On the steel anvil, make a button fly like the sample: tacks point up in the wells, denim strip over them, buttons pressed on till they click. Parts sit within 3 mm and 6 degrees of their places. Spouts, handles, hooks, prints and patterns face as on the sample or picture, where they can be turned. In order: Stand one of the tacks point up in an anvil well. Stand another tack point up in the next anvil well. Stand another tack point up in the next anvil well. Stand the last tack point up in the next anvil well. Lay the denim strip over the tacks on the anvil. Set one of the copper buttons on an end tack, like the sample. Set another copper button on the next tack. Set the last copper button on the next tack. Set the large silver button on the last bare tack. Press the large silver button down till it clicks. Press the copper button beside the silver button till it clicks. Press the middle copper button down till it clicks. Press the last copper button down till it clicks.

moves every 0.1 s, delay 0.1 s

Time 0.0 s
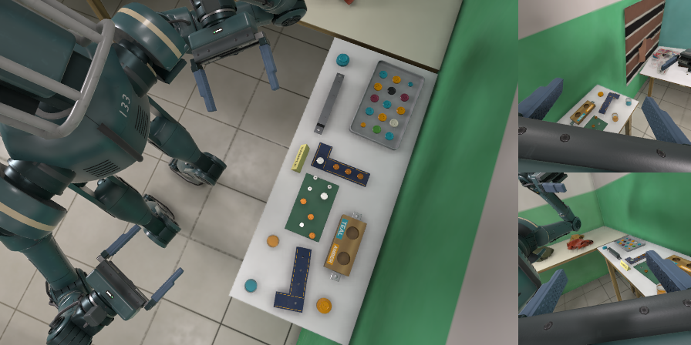C578 R452689255567508573573503432110e381750230 L493651315529528409408536482110e515694395

hold
R500498500 L500497500
R500491500e500491500 L500491500e500491500
R500483500e500482500 L500483500e500483500
R500476500e501477499 L500477500e500477500
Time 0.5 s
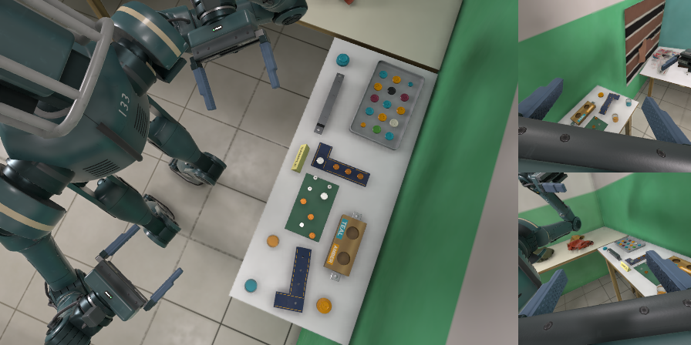C578 R452687255567508573573503432110e382749230 L493648315529528409408536482110e515692395

R500473500e502475496 L500473500e501473499
R500475500e501477497 L500475500e501475499
R500480500e500479500 L500479500e500479500
R500481500e500480501 L500481500e500481500
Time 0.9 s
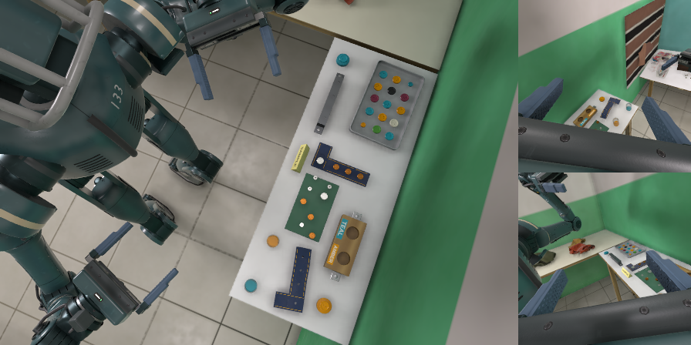C578 R452676255567508573573503432110e382739228 L493638315529528409408536482110e515681394

R500482500e499481502 L500482500e500482501
R500487500e497484506 L500487500e499487502
hold
hold
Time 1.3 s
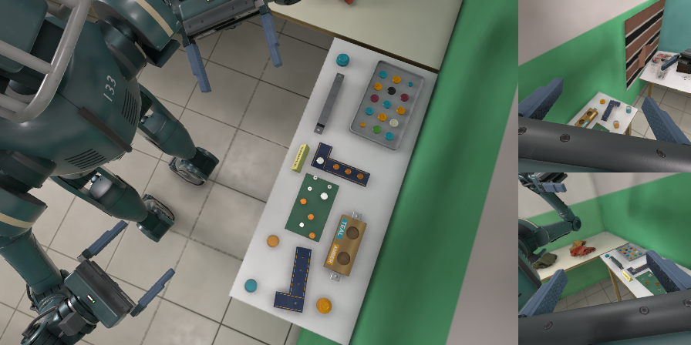C578 R452669255567508573573503432110e382731230 L493631315529528408408536482110e515674395

hold
hold
hold
hold
B501496503
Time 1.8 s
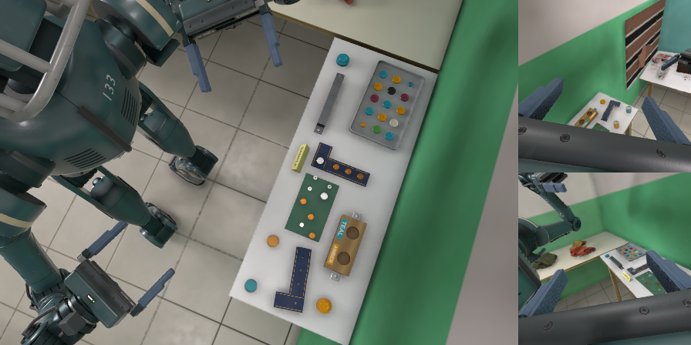C578 R452670255567508573573503432110e381730230 L493631315529528409408536482110e515674395

B503491507
B505485510
B507479514
B509474518
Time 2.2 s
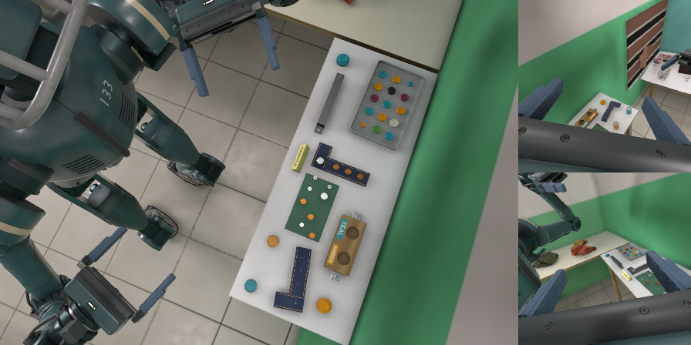C578 R452669252566508575575503434110e382730226 L492631313531528409409536480110e513674393

B511471520
B512468522
B512466524
B512465525
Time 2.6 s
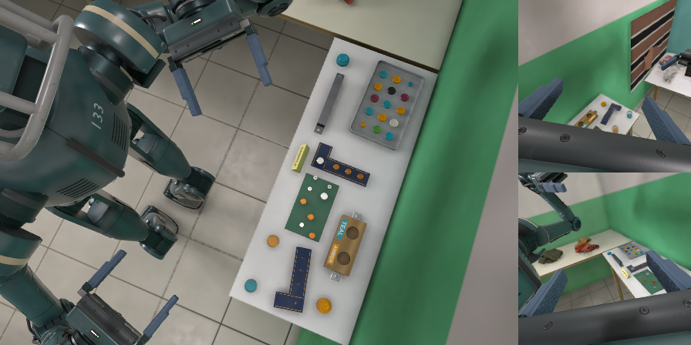C578 R453670242561508579579503439110e385730213 L489631306536528411410536475110e505674387

B513464525
L500500500 B513465525
B512466524
B511469521
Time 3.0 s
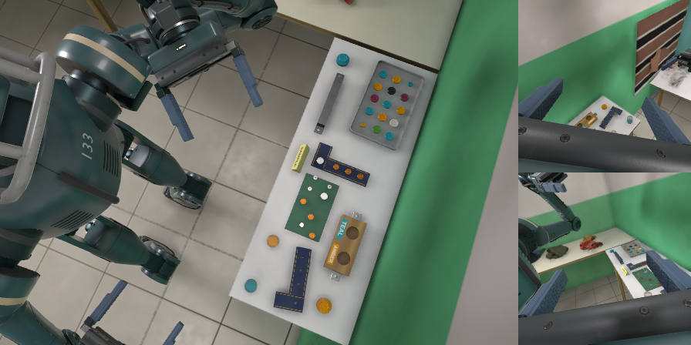C578 R455670230555508583583503445110e389730196 L486631296543528414412536468110e496674379

B510473519
B508477516
B506481513
B504486510
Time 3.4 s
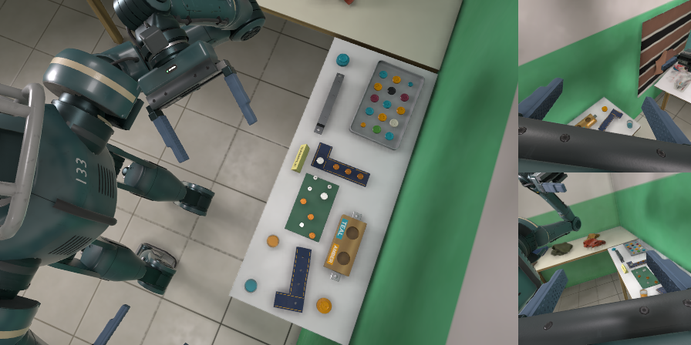C578 R457670222550508586586503449110e393730184 L485631290548528417414536463110e490674373

B503493506
hold
hold
hold
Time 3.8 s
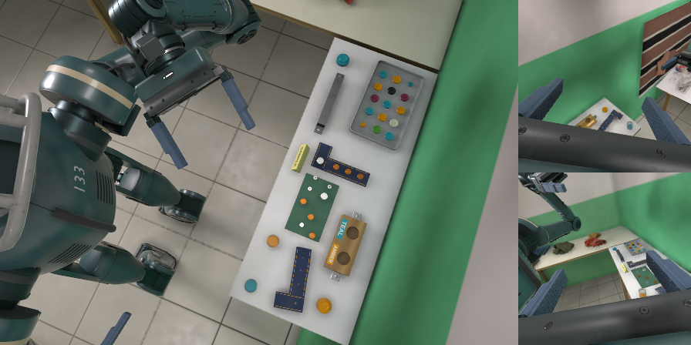C578 R458670220549508587587503451110e395730179 L484631288549528418415536462110e487674370

hold
hold
hold
L505504501500499501460
L511510502501498502460
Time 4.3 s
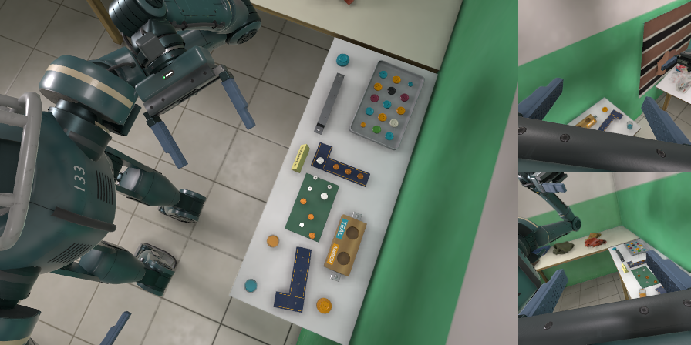C578 R458670220549508587587503451110e395730180 L484631288549528417415536462110e488674370

L523518504502496505460
L533525506502494507460
L538533507502493508460
L540539508503492508460e486533505
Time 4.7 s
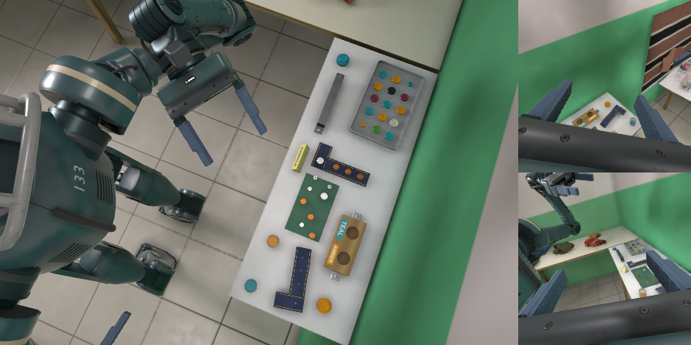C578 R458669220549508587587503451110e395730180 L491637289551532420415532459087e484681373

L539543508503492508463
L536546507503492509500
L532549507503491509500
L528550507503491509500
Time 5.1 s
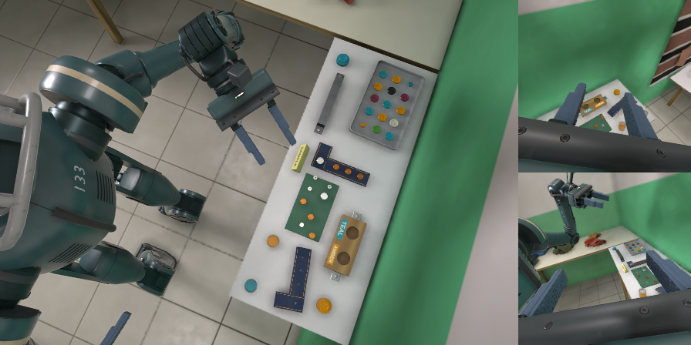C578 R458670220549508587587503451110e395730180 L510657293555543428417523450046e478695375

L524552507503492509500e480526501
L521552507503492509500e481523500
L515552508503491509500e480521501
L510551508503491509500e480519502
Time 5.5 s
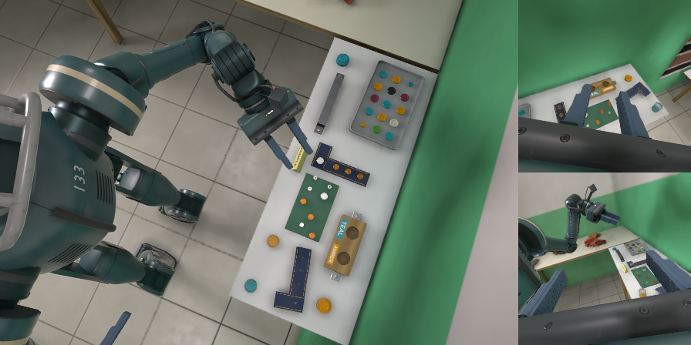C578 R458669220549508587587503451110e395730180 L521679296557553437421514440036e469706376

L511550508504492509500e482516501
L515549508504492509500
L519548509503491509500
L520548509503491509500
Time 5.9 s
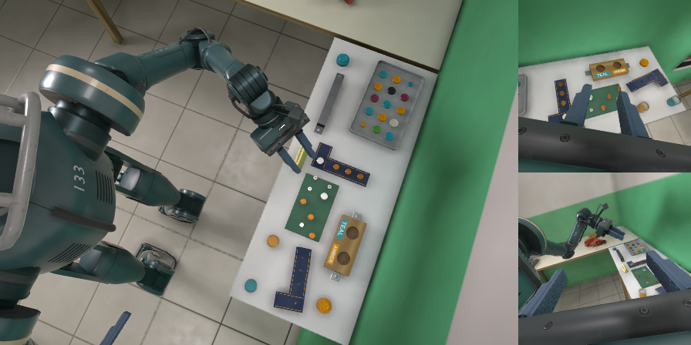C578 R458669220549508587587503451110e395730180 L526698300556563446427508433036e461713376

L519548509504492509500
L518549508503492509500
L515550506502494507500
L512549503501497504500
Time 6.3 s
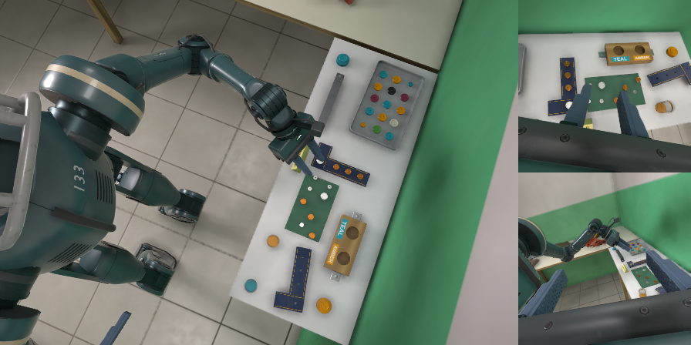C578 R458670220549508587587503451110e395730180 L535722304553574457436501423036e459717374

L507542501501499501500e489514493
L503535500
L501525499
L500515499
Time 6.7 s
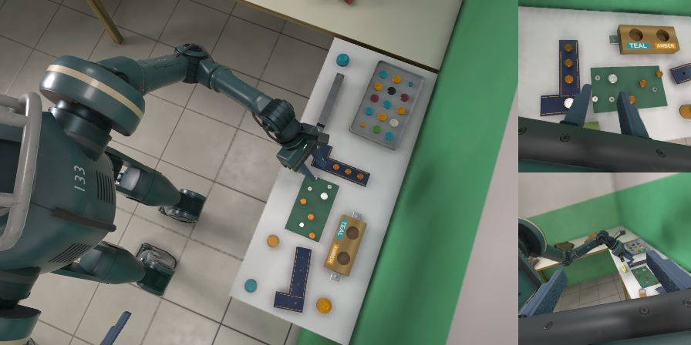C578 R458670220549508587587503451110e395731180 L539741305551576460439500421036e454722371

L500507500
hold
hold
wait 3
L500499500
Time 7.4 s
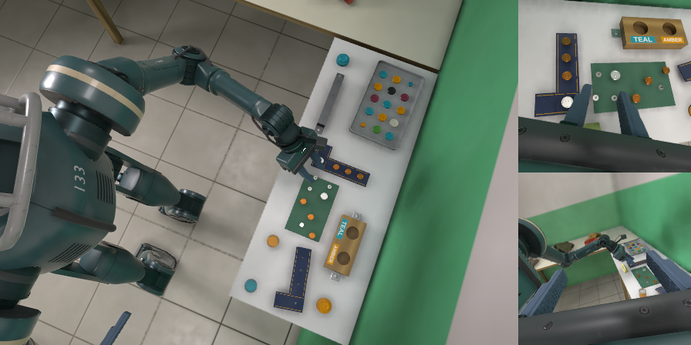C578 R458670220549508587587503451110e395730180 L539745305551576460439500421036e453723371

hold
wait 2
L502505500500500500480
L504511500
L506518500
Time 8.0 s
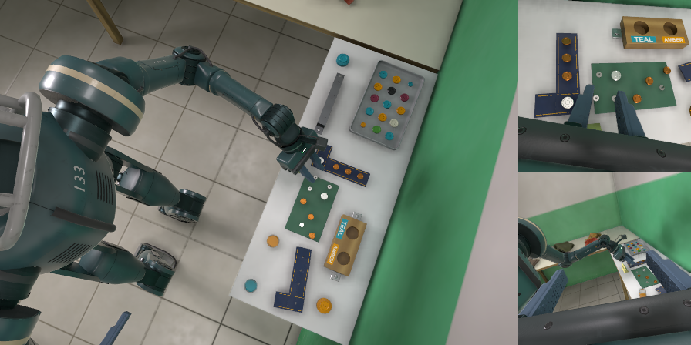C578 R458669220549508587587503451110e395730180 L539746305552576460439500421030e453723371

L507522500
L506521499
L504518499
L502513500
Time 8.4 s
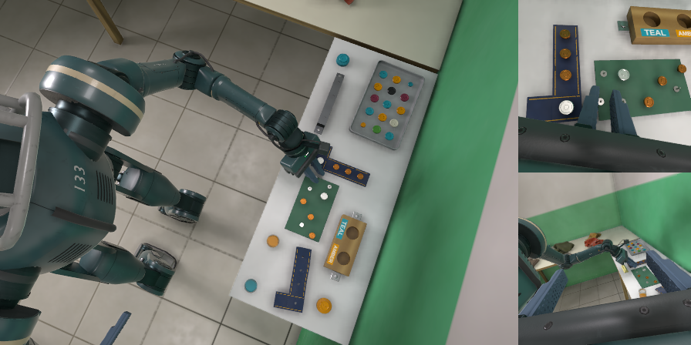C578 R458670220549508587587503451110e395730180 L542755305551576460439500421016e453725369

L500508500
L500504500
hold
hold
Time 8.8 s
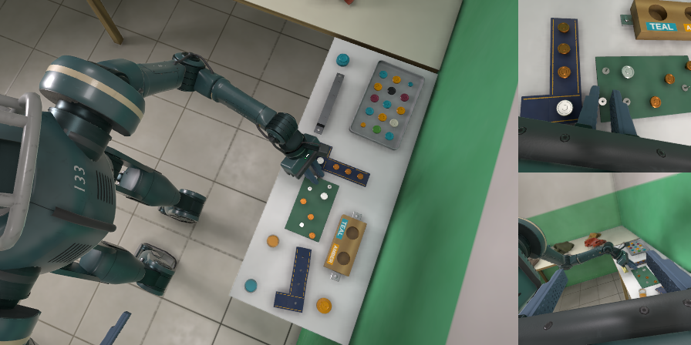C578 R458669220549508587587503451110e395730180 L542758305552576460439500421016e452726368

hold
L500499500500500500484
hold
hold
hold
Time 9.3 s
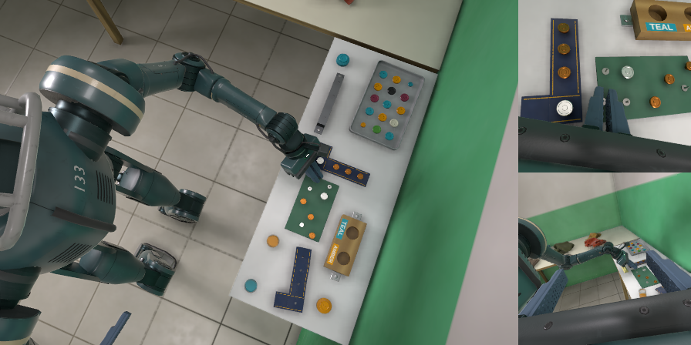C578 R458670220549508587587503451110e395730180 L542758305552576460439500421006e452726368

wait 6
L500501500
hold
hold
L499495500
L500487502
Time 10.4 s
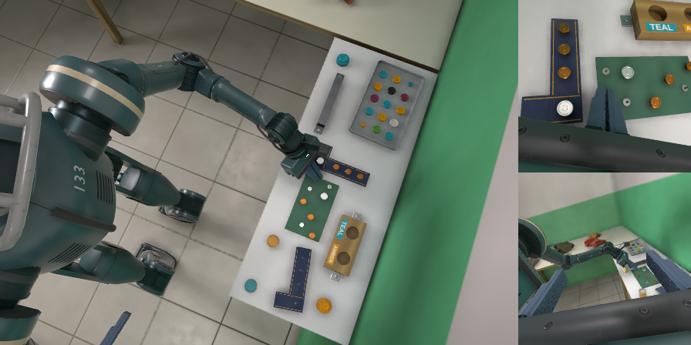C578 R458669220549508587587503451110e395730180 L542758305552576460439500421002e452726368

L501474507500498500500
L502467515500497500500
L505473531500493500500
L508486545500489501500e491490517
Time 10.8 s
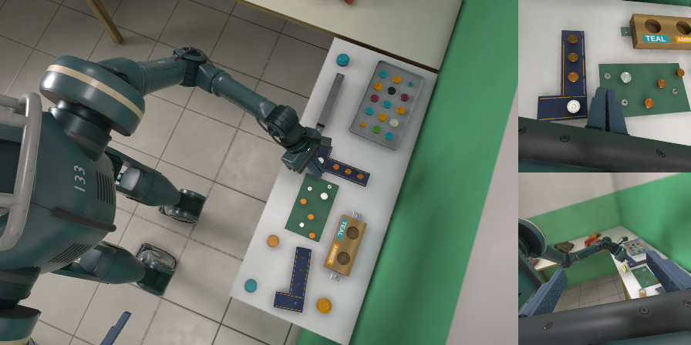C578 R458670220549508587587503451110e395730180 L542750307552576461440500420002e454723371

L509494552500487500500e486492516
L509498553500487500500e486493514
L509502552500487500500
L509507550500487500500
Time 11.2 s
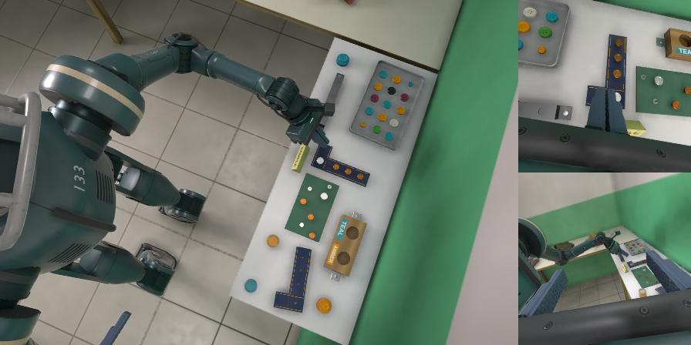C578 R458669220549508587587503451110e395730180 L546744329558576471455500411002e448719378

L507511543501489500500
L505513534501492500500
L503513519
L501512506500498500500
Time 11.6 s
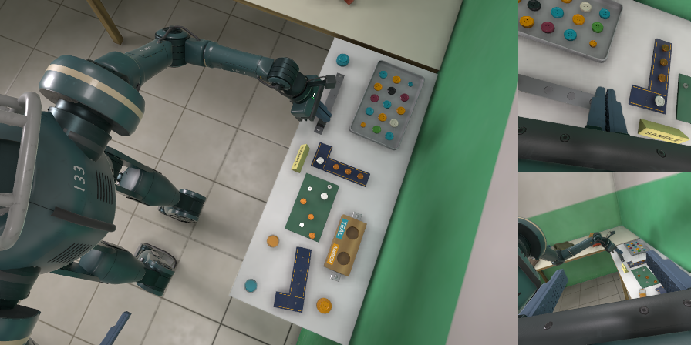C578 R458669220549508587587503451110e395730180 L548747346562576480469500405002e444718381

L500507500
L500503499500500500500
L500500500
hold
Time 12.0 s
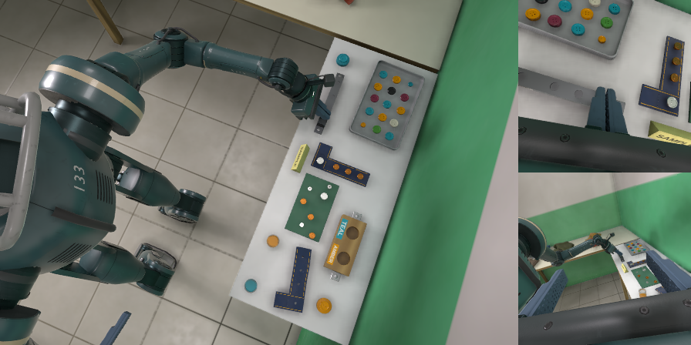C578 R458670220549508587587503451110e395730180 L549751349563576481472500404002e443719380

L500500500
hold
L501501499
L501502499
L501502500
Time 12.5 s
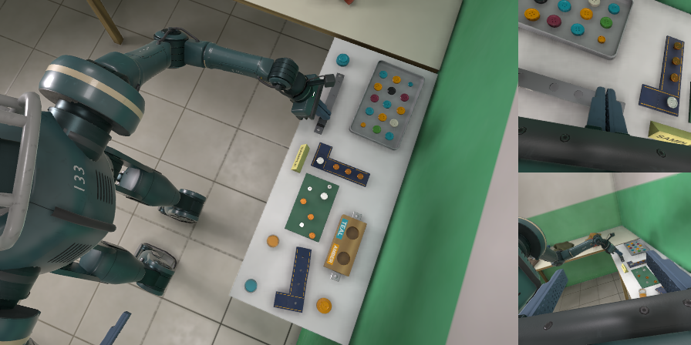C578 R458669220549508587587503451110e395730180 L549751349562576481471500404002e443718380

L500503500
L500503500
hold
L500501500
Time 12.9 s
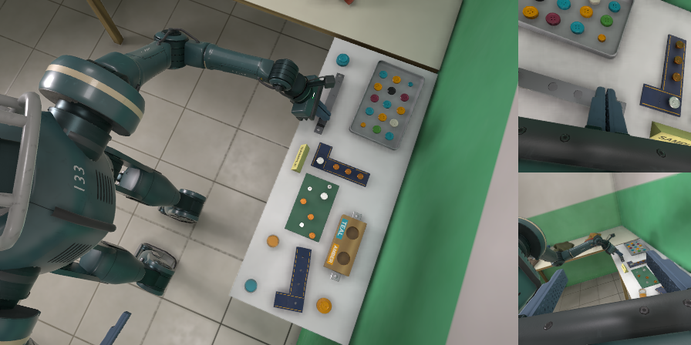C578 R458669220549508587587503451110e395730180 L549752349562576481471500404002e443719380

hold
hold
L500500500500500500514
hold
hold
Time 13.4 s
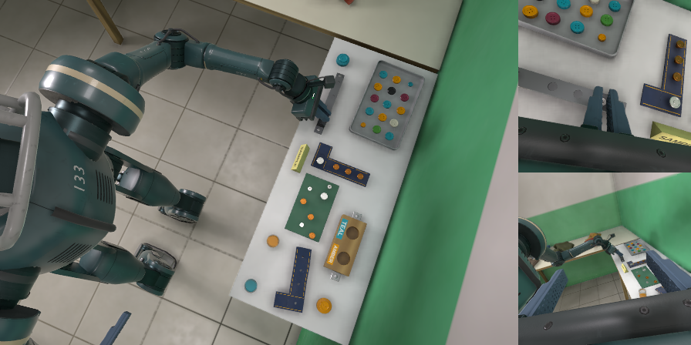C578 R458669220549508587587503451110e395730180 L549752349562576481471500404012e443719380

hold
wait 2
L500492499
L499486494500501500500
L495484478500505500500
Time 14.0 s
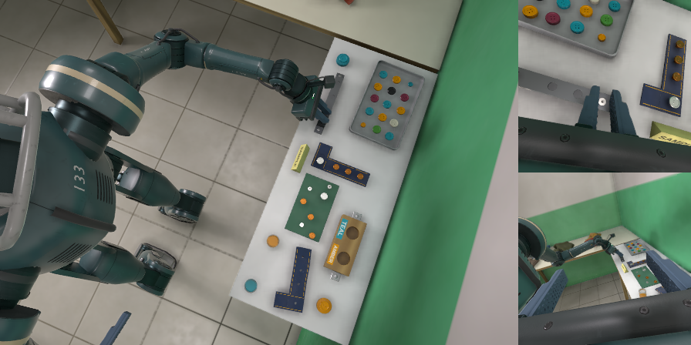C578 R458670220549508587587503451110e395730180 L549751349562576481471500404016e443719380

L491486461500509500500
L489489451500512500500
L488493448500513500500
L487497446500514500500e511508486
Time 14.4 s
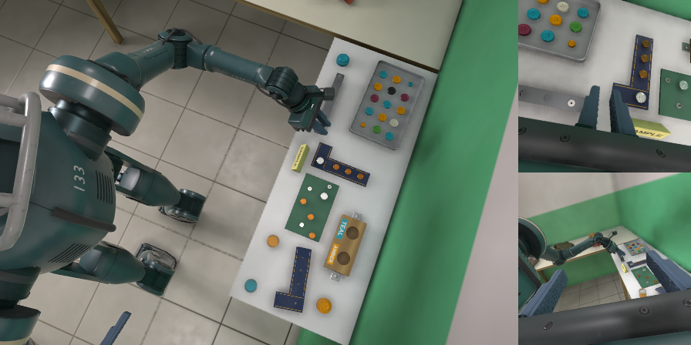C578 R458670220549508587587503451110e395730180 L546745334560576474460500408016e446718379

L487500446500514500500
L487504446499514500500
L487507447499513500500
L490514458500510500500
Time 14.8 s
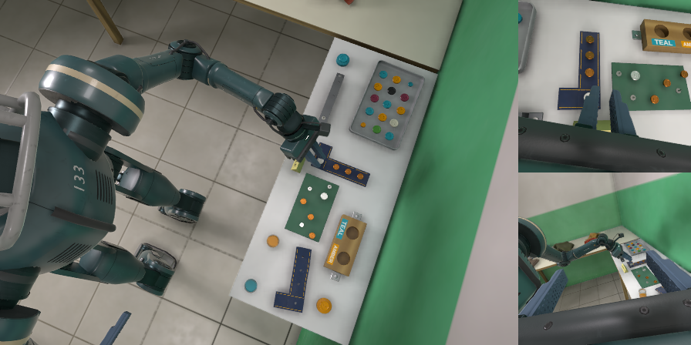C578 R458669220549508587587503451110e395730180 L541746311553576463442500418016e452722373

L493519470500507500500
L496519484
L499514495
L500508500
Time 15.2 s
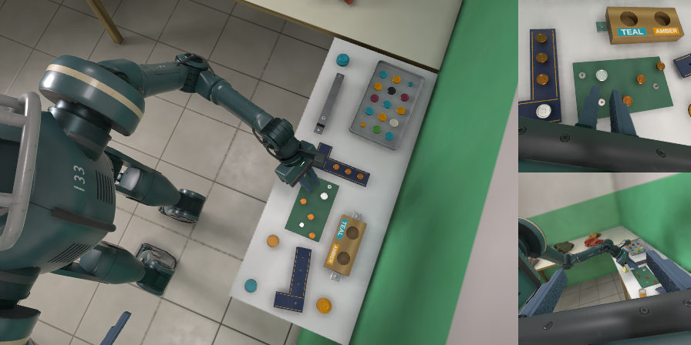C578 R458670220549508587587503451110e395730180 L538753297549576457434500425016e454726366

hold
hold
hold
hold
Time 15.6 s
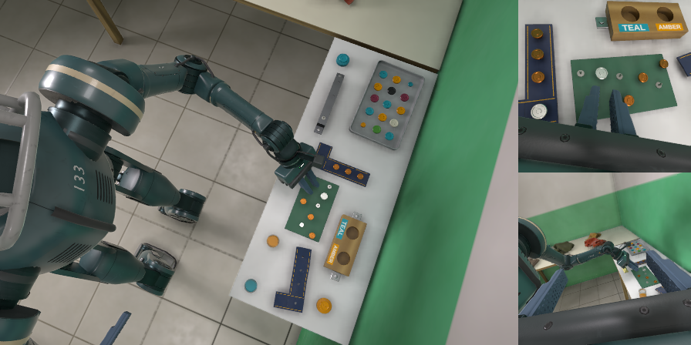C578 R458669220549508587587503451110e395730180 L538755297549576457434500425016e453726366

hold
L503500493500502500500
L507500484500504499500
L511499474499505499500
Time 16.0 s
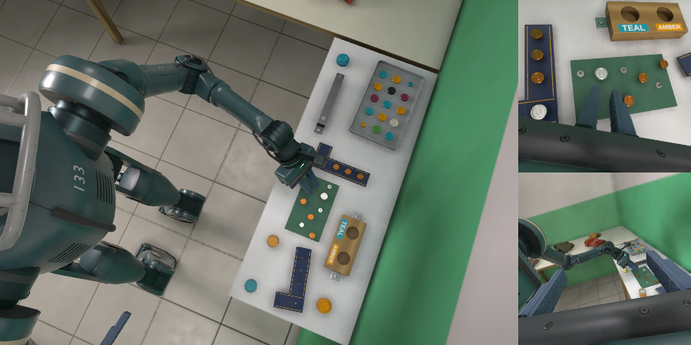C578 R458669220549508587587503451110e395730180 L538755296549576457433500425016e454726365

L513499469499506499500
L511499474499505500500
L507499483500503500500
L503500492
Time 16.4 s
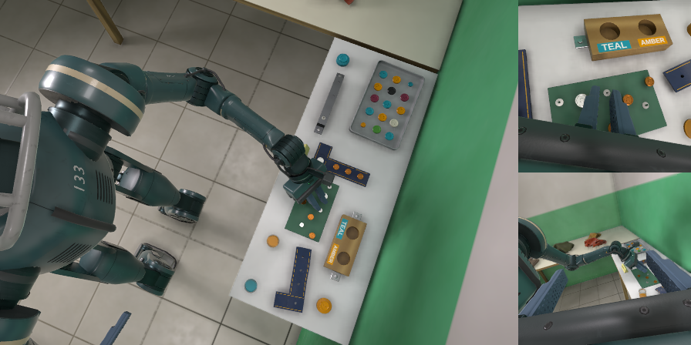C578 R458670220549508587587503451110e395730180 L543755285546575452428500431016e461727357

hold
L500500500
hold
L500500500
L500504498
L501507497
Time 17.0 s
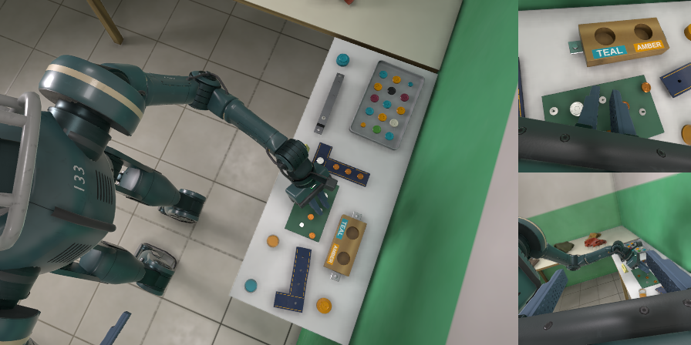C578 R458669220549508587587503451110e395730180 L544755283545575452427500431016e462727355

L501508498
L501506499
L500504500
L500502500
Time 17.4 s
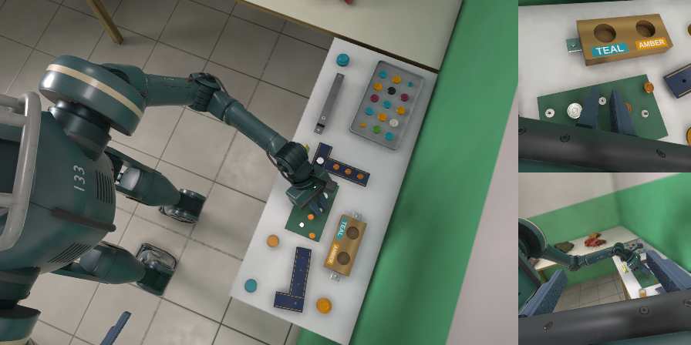C578 R458670220549508587587503451110e395730180 L545758282545575452427500431016e462728354

hold
hold
L500500500500501500484
hold
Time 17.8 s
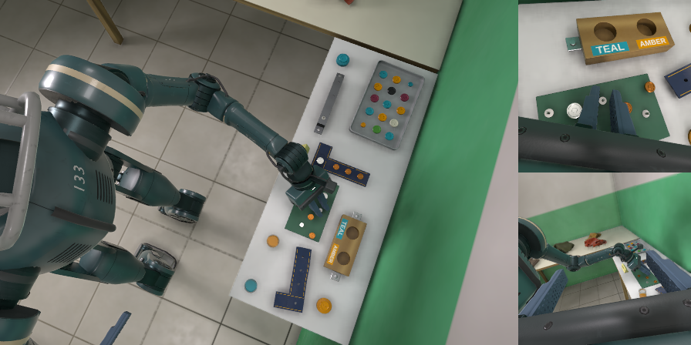C578 R458669220549508587587503451110e395730180 L545758282545575452427500431016e462728354

hold
hold
hold
hold
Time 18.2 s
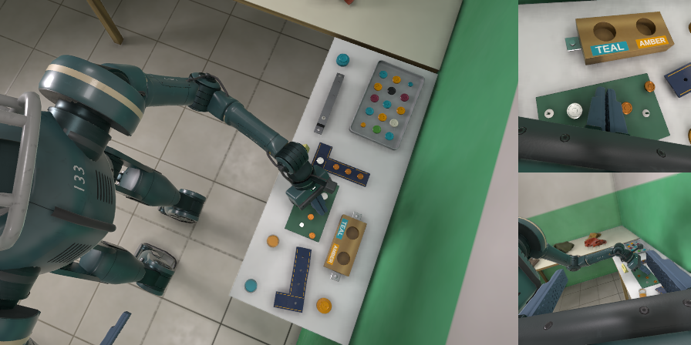C578 R458669220549508587587503451110e395730180 L545758282545575452427500432002e462728354

L500493500
L500486501
L501475506500499500500
L502468514500497500500e504494509
